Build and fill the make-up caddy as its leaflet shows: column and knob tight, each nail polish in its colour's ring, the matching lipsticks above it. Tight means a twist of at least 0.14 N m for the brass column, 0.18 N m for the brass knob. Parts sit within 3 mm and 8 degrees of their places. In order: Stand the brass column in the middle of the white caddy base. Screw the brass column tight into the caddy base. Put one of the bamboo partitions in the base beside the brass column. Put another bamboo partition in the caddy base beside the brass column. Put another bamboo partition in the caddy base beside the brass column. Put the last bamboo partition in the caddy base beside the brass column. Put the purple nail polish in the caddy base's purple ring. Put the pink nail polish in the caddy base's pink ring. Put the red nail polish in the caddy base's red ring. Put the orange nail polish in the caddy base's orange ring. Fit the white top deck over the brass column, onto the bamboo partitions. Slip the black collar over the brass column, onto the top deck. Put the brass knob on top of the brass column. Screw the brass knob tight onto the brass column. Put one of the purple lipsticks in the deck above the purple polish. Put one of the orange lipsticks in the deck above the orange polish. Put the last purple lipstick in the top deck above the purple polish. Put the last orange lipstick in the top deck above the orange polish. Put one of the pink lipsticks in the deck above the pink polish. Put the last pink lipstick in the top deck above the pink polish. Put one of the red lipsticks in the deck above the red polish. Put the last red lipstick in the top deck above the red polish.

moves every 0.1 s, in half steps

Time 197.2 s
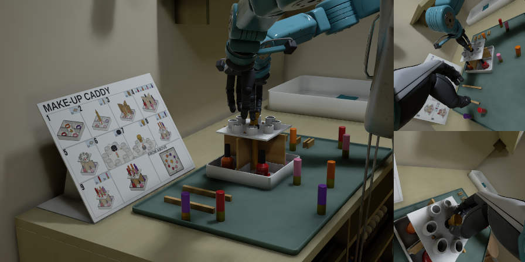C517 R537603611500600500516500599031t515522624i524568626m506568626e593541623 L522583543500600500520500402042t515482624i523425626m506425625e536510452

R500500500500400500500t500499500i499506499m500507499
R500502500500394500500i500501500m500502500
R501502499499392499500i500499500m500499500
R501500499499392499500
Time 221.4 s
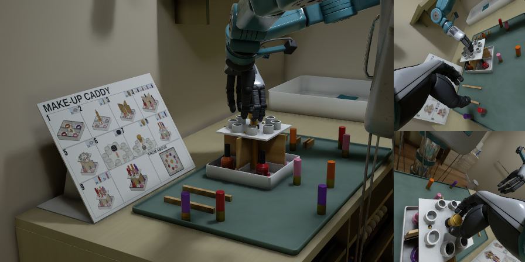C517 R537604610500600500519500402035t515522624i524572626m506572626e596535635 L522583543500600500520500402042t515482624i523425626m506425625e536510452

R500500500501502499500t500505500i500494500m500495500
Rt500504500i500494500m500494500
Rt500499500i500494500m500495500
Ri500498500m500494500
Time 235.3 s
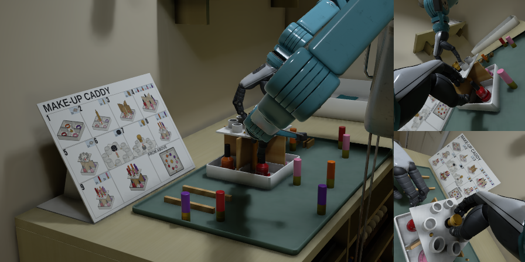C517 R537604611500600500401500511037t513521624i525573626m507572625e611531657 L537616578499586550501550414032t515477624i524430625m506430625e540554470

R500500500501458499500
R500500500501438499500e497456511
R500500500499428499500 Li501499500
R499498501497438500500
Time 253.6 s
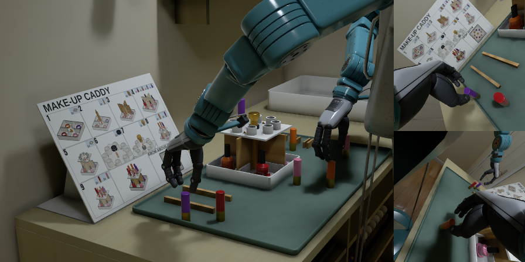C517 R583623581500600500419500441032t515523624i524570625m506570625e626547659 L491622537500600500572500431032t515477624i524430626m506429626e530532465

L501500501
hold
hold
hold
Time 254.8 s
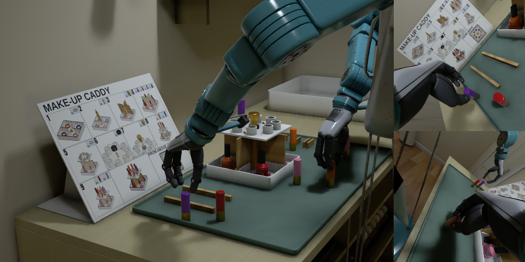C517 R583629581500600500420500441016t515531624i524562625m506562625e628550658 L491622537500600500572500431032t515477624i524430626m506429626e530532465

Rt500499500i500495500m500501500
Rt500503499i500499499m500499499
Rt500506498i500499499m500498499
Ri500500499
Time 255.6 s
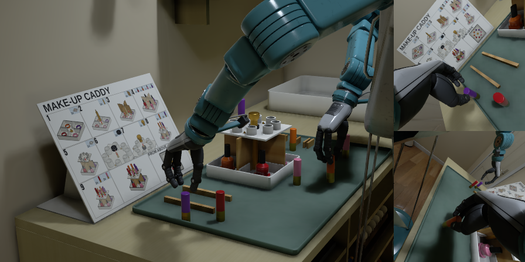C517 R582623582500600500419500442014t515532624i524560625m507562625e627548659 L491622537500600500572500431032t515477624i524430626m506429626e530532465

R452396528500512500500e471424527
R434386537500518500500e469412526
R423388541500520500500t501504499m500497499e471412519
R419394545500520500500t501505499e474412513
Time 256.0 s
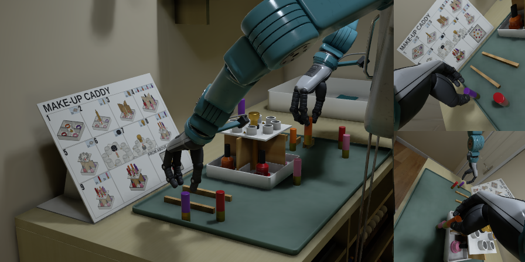C517 R568599590500600500412500453014t515532624i524560626m507562625e621531664 L491622537500600500572500431032t515477624i524430626m506429626e530532465

R413400548500522500500
R403412554500524500500
R396428558500526500500i500497499
R387454564500530500500e468464480
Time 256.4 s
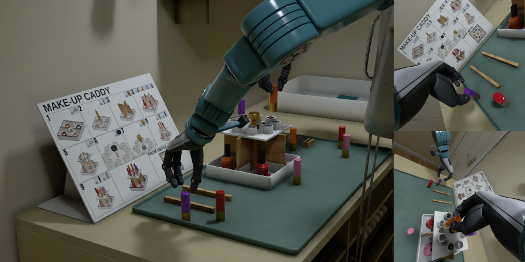C517 R546582602500600500405500470014t516532624i524560625m507562625e616516664 L491622537500600500572500431032t515477624i524430626m506429626e530532465

R383482565500530500500e459482470
R393516558500528500500e457508466
R412542549501522501500e463528466
R449548531501514501500
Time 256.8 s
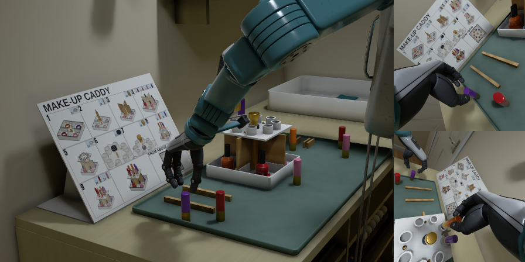C517 R526585612501600499401501487013t516532624i524560625m507562625e607516657 L491623537500600500572500431032t515477624i524430626m506429626e530532465

R481540512
R499524501
Rt500504499i499499499
hold
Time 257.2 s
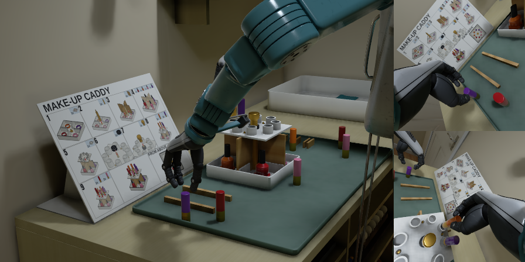C517 R524590614500600500401500489014t516532624i524560625m507562625e606519655 L491622537500600500572500431032t515477624i524430626m506429626e530532465

R500502500
Ri500498500
hold
hold
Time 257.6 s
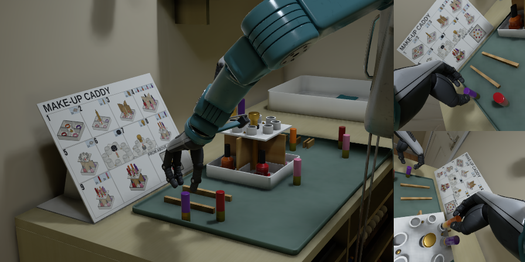C517 R524590614500600500401500489014t516532624i524560625m507562625e606520655 L491622537500600500572500431032t515477624i524430626m506429626e530532465

R501506499503500500500 L500516500t500494500i500506500m500506499
R501510499504500499500 L500532500
R501512499504500499500 L500532500i500506500m500506500
R500510500 L499524499t500496500i500506500m500505500
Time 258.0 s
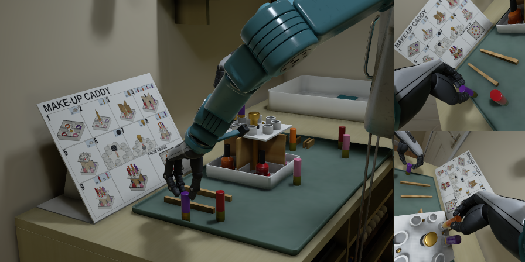C517 R524592614500600502401501489014t516532624i524560625m507562625e606520654 L491627537500600500572500431021t515471624i524435626m506435625e530535467

R501508501 L500512500t500496500i500506500m500505500
R501508501 Lt500496500i500506500m500505500
L500500500t500498500i500502500m500505500
Li500502499m500500499
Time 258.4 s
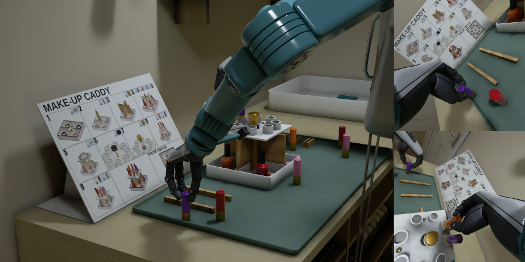C517 R524593614500600503401501489014t516532624i524560625m507562625e606521654 L491629537500600500572500431014t515470625i524440626m506440626e531536467

Lt500494498i499504498m500501498
Li499503499m500501499
Li499503499
Lt501495499
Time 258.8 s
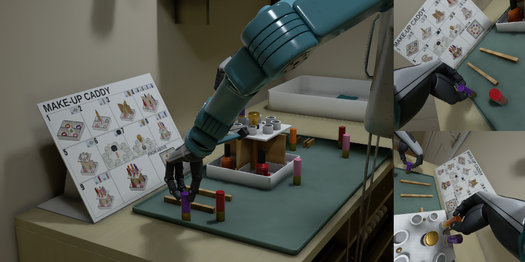C517 R524593614500600503401501489014t516532624i524560625m507562625e606521654 L491629537500600500572500431014t515469624i524440626m506439625e531536467

R500502500t500503499 Li500504499m500503499
R500512500t500501500i500499500m500499500
R500522500t500499500i500501500m500501500 L500498500
R500520500t500499500i500502500m500502500 L500484500t501494499
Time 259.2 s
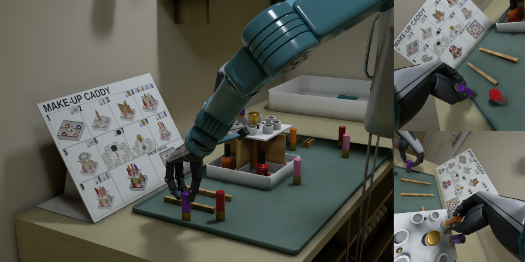C517 R524596614500600503401501489016t516531625i524561626m507562625e605523654 L491629537500600500572500431013t515469624i525441626m506440625e531536467

R500510500t500498500i500503500m500502500 L504464507500502500500e493476495
Rt500498500i500503500m500503500 L521440538500510500500e487466501
R500498500t500495500i500507500m500505500 L541424571500520500500
R500486500t500493500i500507500m500506500 L554426594499526499500
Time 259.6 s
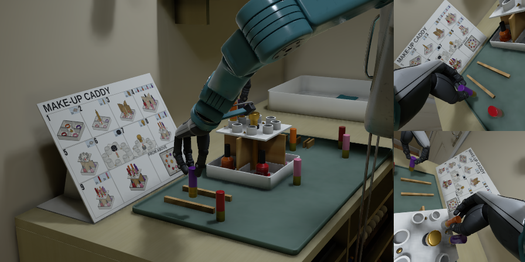C517 R524596614500600503401501489024t515528625i524566626m507567625e605524653 L497615548499600500565501424013t515469625i525441626m506440625e528530467

R501466501i500506500 L563436606499530499500
R511432512t500497500e511454520 L565440609500532500500
R525414524500502500500e527440535 L565440609500532500500e472486570
R553456546499506499500e553466549 L565440609500532500500e471480581
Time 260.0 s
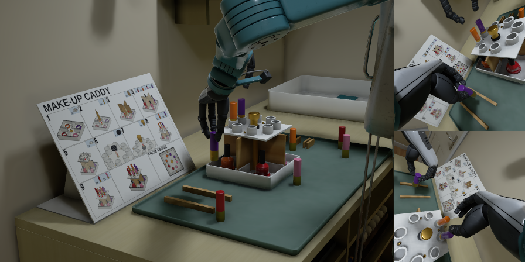C517 R528583617500600503400500490032t515523625i524570626m507570625e608515658 L511602571500600500545500411013t515469625i525441626m506440625e522528479

R580518568497508500500e578506558 L565440611500532500500
R591560577497508500500e586526554 L565442611500532500500
R588574574500508500500 L564440610501532499500
R585576571500510500500 L564440607501532499500
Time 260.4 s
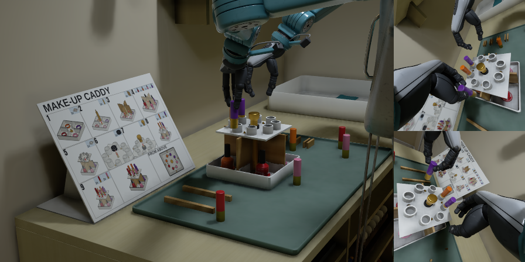C517 R546595634500600502400500497032t515523625i524570626m507570625e626519669 L524589595500600500522500403013t515469625i525441626m506440625e518523499

R582576571497510500500 L564440607500532500500
R584578572497508500500 L565446611500532500500
R584578572500508500500 L562462608501530499500e521478608
R580578568500508500500 L549506585501524499500
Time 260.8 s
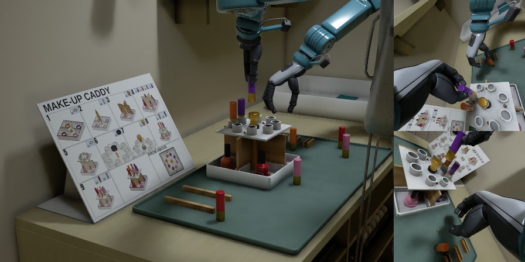C517 R564612649500600500400500504032t515523625i524570626m507570625e645527674 L538580619500600500499500400013t515469625i525441626m506440625e520518523

R569574559500506500500 L535544558501518501500
R545556537500504500500 L517554528
R522536518 L505540509
R505518506 L500520500501500499500
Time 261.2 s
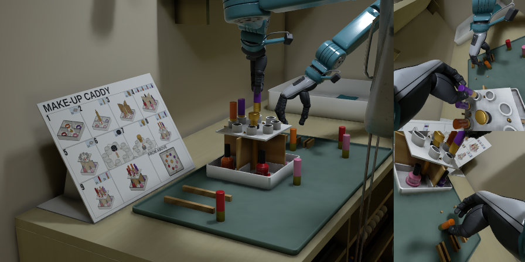C517 R573623657500600500400500506032t515523625i524570626m507570625e653532674 L541589624500600500494500400013t515469625i525441626m506440625e524523532

R500506500 L499508499
L497500500
hold
hold
R500516500t500507500i500494500m500494500 L499504501497500500500
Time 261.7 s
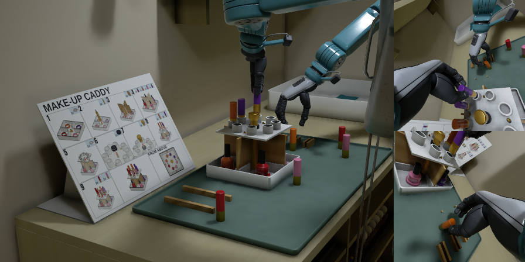C517 R573623657500600500400500506032t515523625i524570626m507570625e653533674 L541590624500600500494500400013t515469625i525441626m506440625e524524531

R500532500499502499500e486514494 L499508501
R500532500i500494500m500494500 L499510501
R500522500t500505500i500494500m500494500 L499510501t502494498i499504499
R500512500t500504500i500494500m500494500 L500510500
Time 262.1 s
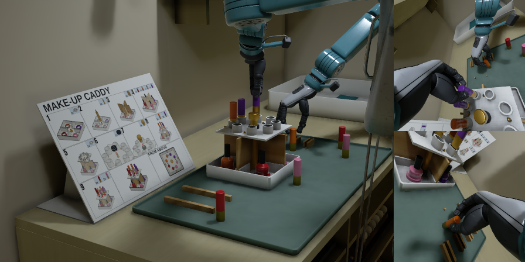C517 R573628657500600500400500507019t515530625i524564626m507564626e651536673 L541591625500600499494499400013t515469625i525441626m506440625e525525532

Rt500505500i500494500m500494500 L501510499
Rt500500499i500494500m500499500 L500506500499500499500
Rt500505499i499498499m500498499
Rt500508498i499498499m499497498
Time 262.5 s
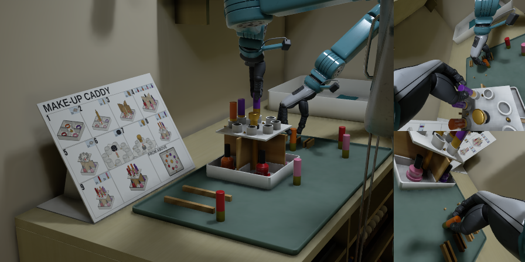C517 R573629657500600500400500507014t515530625i524559626m507560626e651536673 L541593625501600498493498400013t516469624i525441626m506440625e525526533

Ri499499499
Rt500506498
hold
L500502500t500495499i499503499m500502499
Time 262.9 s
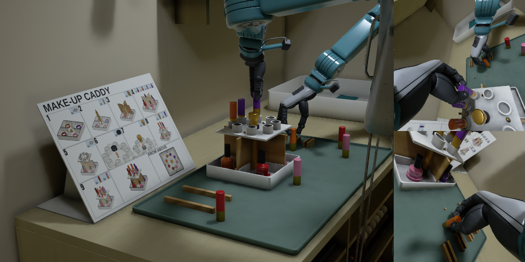C517 R573629657500600500400500507013t515532625i524560626m506560626e651536673 L541593625501600498493498400013t516469624i525441626m506440625e525526533

L500512500t500498500i500501500m500501500
L500522500t500501500i500499500m500499500
L500518500t500501500i500498500m500498500
L500510500t500502500i500498500m500498500
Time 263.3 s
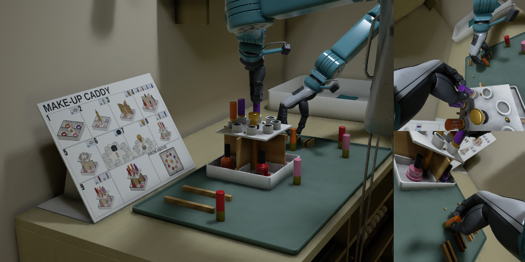C517 R573629657500600500400500507013t515532624i524560626m506560625e651536673 L541596625501600498494498400016t516470625i525439626m506439625e526528533

Lt500502500i500497500m500497500
R500498500 L500500500t500505500i500493500m500494500
R500484500 L500486500t500506500i500491500m500492500
R500460500 L504470496
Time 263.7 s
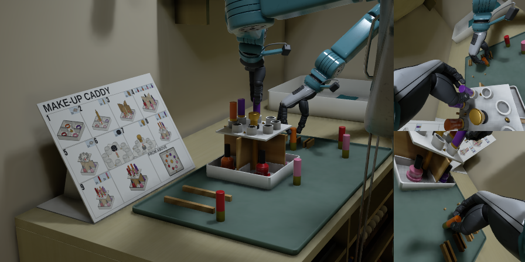C517 R573628657500600500400500507013t515532624i524560626m506560625e651535673 L541595625501600498493498400026t516474625i525433626m506433625e526527533

R497418497 L523452487500506500500i499497500
R492384491500498500500 L546448473500512500500t499501500e486468485
R478370477500492500500 L571488456501518501500e488488478
R465374459500488500500i499497499 L583542439501520501500e494524473
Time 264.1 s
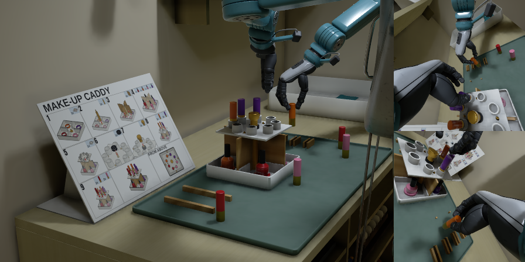C517 R570606654499600500400499505013t515532624i524560626m506560625e654523676 L550588619500600499485499401032t515477625i524430626m506430625e523523529

R448386441500482500500t500506499 L572572425500522500500e494542462
R435400427499478499500e431442496 L553578413501524499500e493542449
R425414417500476497500e413446485 L532578402501524499500e491538435
R418426412501476499500t500505499m500498499e406454478 L514578400500522500500
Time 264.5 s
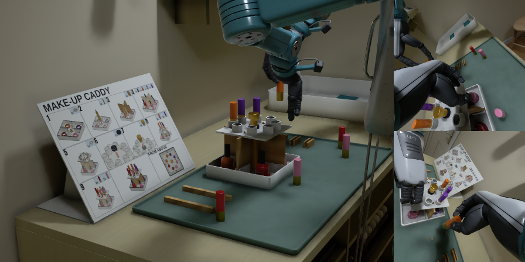C517 R558584639500600500401500490013t515532625i523560626m506560625e641510676 L562604601499600500469500405032t515477625i524430626m506430625e522532518

R414446405500474500500e397468465 L503582418499518499500
R410466400499472501500e391484453 L501582442499512499500
R409494399499470501500e388500441 L500564470500506500500
R412520402500472500500 L498540489
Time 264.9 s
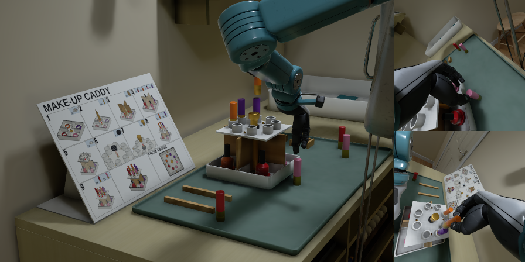C517 R539576618501600500405501469014t515531625i523560626m506560625e618506665 L563620588500600500460500408032t515477625i524430626m506430625e523539510

R422546416500476500500t500506498i500497499 L499516499
R439562434499480501500m500497499 L500506500
R466556463
R488540487500496503500
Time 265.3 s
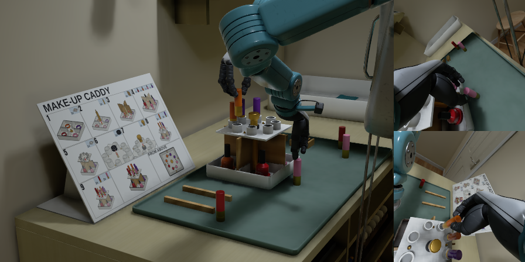C517 R526587603501600500410501456013t515532624i524560626m506560625e603515653 L563623587500600500460500408032t515477625i524430626m506430625e523540510

R499522501t500505499
Rm500498499
hold
hold
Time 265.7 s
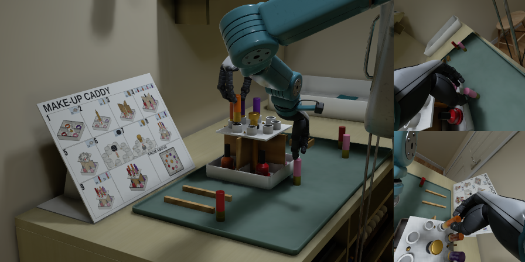C517 R526590603500600500410500455013t515531624i524560626m506560625e603517652 L563623588500600500460500408032t515477625i524430626m506430625e523540510

hold
R501506501499500501500 L500516500t500494500i500507500m500505500
R503510503497502503500 L500530500
R500512503497502503500 L500532500t500494500i500507500m500505500
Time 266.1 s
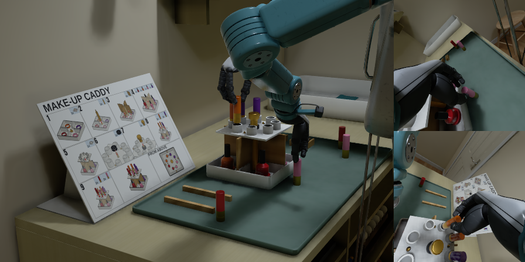C517 R526591603499600499410499456013t515531624i524560626m506560625e604518653 L563626587500600500460500408024t515473625i524435626m506433625e524542510

R499510501 L500524500t500495500i500507499m500505500
R500508500 Lt500495500i500507499m500505500
R500508500 Lt500495500i500506500m500505500
R500506500 L499500501t500500499i500501500m500505500
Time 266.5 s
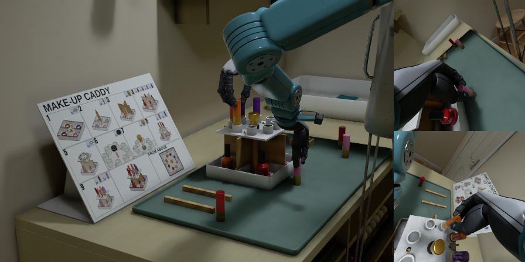C517 R526593604499600498410498456013t515531624i524560626m506560625e604519653 L563629587500600500460500408014t515469625i524441626m506438626e525543511

Lt500497499i500501499m500501499
Lt501493498i499503499m500502499
Lm500501499
Lt501494499
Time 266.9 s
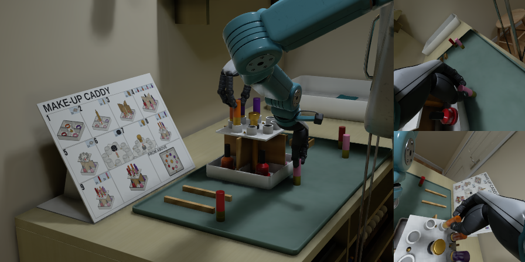C517 R526593603499600498410498456013t515531624i524560626m506560625e604520653 L563629588500600500460500408013t515469624i524441626m506439625e525543511

hold
R500502500t501504499i500498499 Lt500495499
R500512500t500501500i500499500m500499500e496500496
R500522500t500499500i500501500m500501500
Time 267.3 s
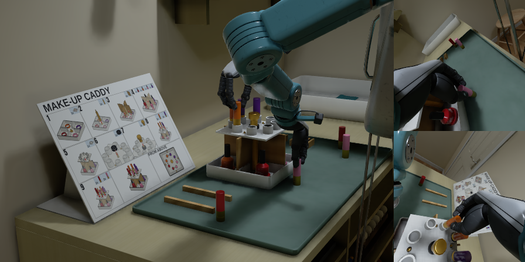C517 R526595603499600498410498456014t515531625i524560626m506560626e604520652 L563629588500600500460500408013t515469625i524441626m506439625e525543511

R500518500t500499500i500501500m500502500
R500510500t500498500i500502500m500502500
Rt500498500i500503500m500503500
R500498500t500495500i500507500m500506500
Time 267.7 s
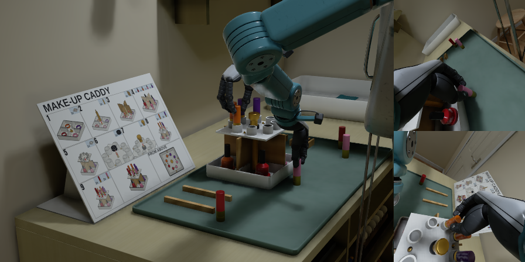C517 R526597603499600498410498456019t515529625i524563626m506563626e603521652 L563629588500600500460500408013t515469625i524441626m506439625e525543511

R500486500t500494500i500509500m500508500
R503468503
R519440509500502500500
R545430516499508499500
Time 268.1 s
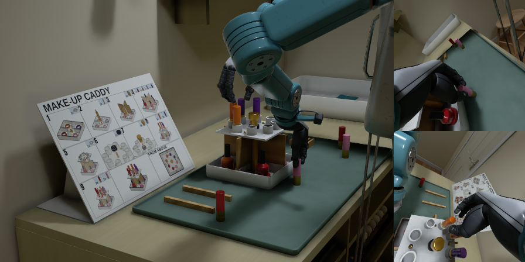C517 R528588605498600498409498458032t515523625i524571626m506570626e605517655 L563629588500600500460500408013t515469625i524441626m506439625e525543511

R577472530500514497500 Lt501494499
R603526541501518499500 L500498500
R617552547500520500500 L500484500
R620556547499522499500e601542551 L500462500i500504498
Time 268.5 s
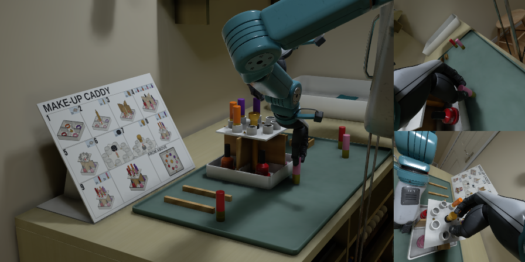C517 R551592614498600499404498471032t515523625i524571626m506571626e622518667 L563627588500600500460500408013t515468625i524441626m506439625e525543511

R619556546500522497500e605542539 L501420501
R617556544501520499500e609542530 L500382503
R619556546501520499500e615536521 L495366513499498499500
R617556547500522497500 L489368529499496499500
